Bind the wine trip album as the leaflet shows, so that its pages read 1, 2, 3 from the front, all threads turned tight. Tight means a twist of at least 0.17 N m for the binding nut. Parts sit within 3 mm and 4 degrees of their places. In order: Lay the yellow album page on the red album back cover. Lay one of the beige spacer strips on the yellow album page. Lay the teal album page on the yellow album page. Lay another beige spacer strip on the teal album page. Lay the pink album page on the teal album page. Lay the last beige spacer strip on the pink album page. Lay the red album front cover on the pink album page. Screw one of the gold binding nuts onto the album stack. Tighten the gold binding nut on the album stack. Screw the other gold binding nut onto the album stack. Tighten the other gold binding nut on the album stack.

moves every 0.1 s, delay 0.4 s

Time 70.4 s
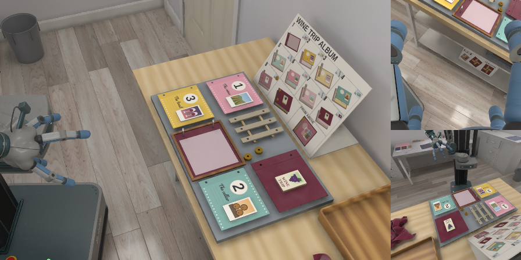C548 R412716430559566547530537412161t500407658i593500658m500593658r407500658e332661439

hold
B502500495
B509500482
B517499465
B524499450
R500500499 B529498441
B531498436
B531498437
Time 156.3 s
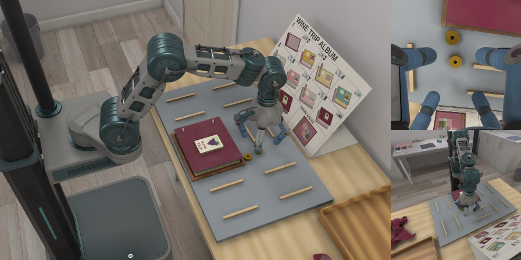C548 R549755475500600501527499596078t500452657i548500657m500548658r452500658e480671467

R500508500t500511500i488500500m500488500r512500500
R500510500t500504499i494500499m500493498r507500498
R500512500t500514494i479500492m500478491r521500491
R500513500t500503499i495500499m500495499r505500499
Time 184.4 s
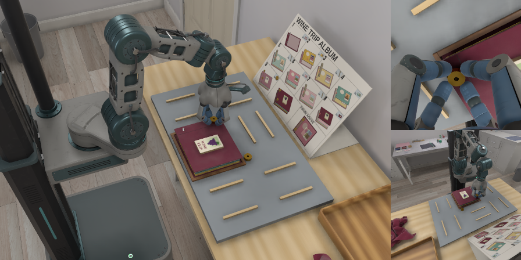C548 R513761501500600500423500437027t500477657i523500657m500523657r478500657e457661472

R500500499500444500500
R501500500500444499500
R500500500500444499500
R500500500500444500500
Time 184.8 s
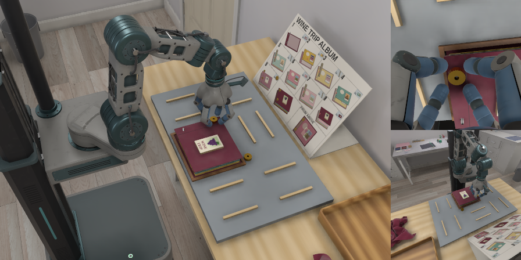C548 R513760501500600500469500405038t500471657i528500657m500528657r472500657e457661471

R500500500499444500500
R500500500500444500500
R500500500500443500500
R500500500500443500500
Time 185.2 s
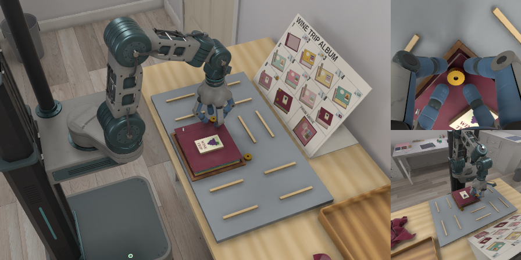C548 R513760501501600500549500413038t500471657i528500657m500528657r472500657e457661470

R500500500500444500500
R500500500500444500500
R500500500499444500500
R500500500499444500500
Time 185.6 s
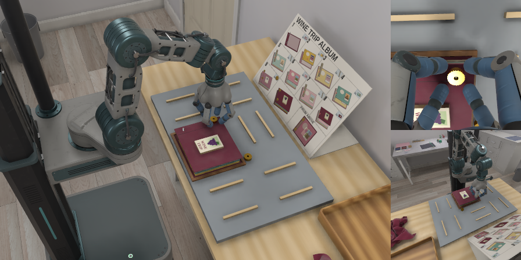C548 R513760501500600500597500478038t500471657i528500657m500528657r472500657e457662470

R500500500500444500500
R500500500500444500500
R500500500500444499500
R500500500500444499500
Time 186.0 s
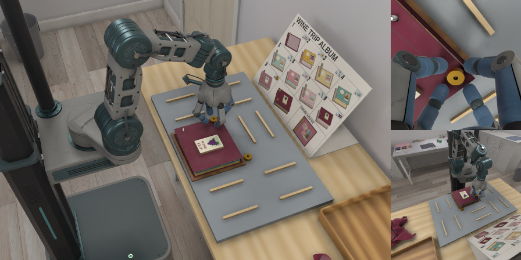C548 R513760501500600500582500557038t500471657i528500657m500528657r472500657e457662470

R500500500500444500500e500503497
R500500501499444500500
R499500500499444500500
R500499501500444499500
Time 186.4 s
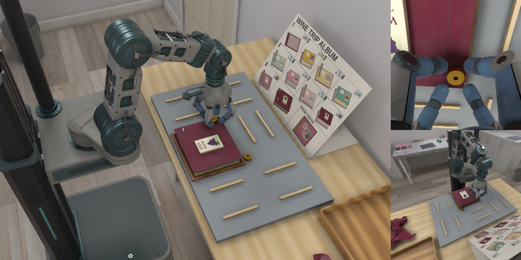C548 R513760501500600501514499599038t500471657i528500657m500528657r472500657e457662469

R500499500500444500500
R500500499500444500500
R501500500500444500500
R500500500500444499500
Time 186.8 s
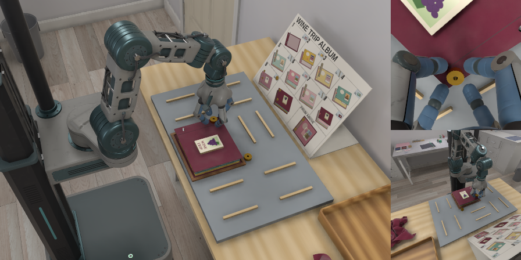C548 R513760501500600500436500577038t500471657i528500657m500528657r472500657e457663469

R500500500500452499500
R500500500500468500500
R500500500500483500500
hold
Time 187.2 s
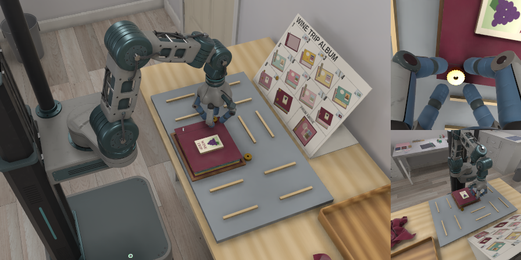C548 R513760501500600500400500505038t500471657i528500657m500528657r472500657e457663469

R500500500500499500500
hold
hold
hold
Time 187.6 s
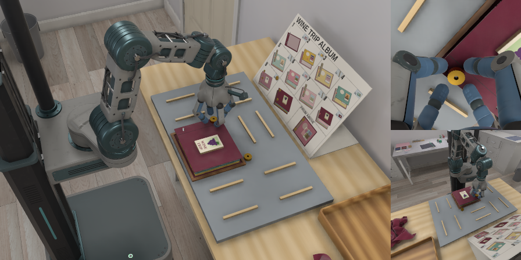C548 R513760501500600500406500465038t500471657i528500657m500528657r472500657e457663468

hold
hold
hold
R500502500500501500500t500504500i496500500m500496500r505500500
R500504500500502500500
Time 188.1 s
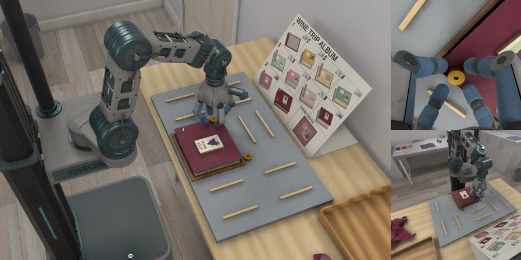C548 R513760501500600500407500464038t500471657i528500657m500528657r472500657e457663469

R500503499500502500500t500504500m500496500
R499501499500502500500t500504500i496500500m500496500r505500500
R499500500500502500500t500504500i496500500m500496500r505500500
R500500500500502500500t500504500m500496500r505500500
R500500500500503500500t500504500i496500500m500496500r505500500
R500500500500503500500t500499500i496500500m500496500r500500499
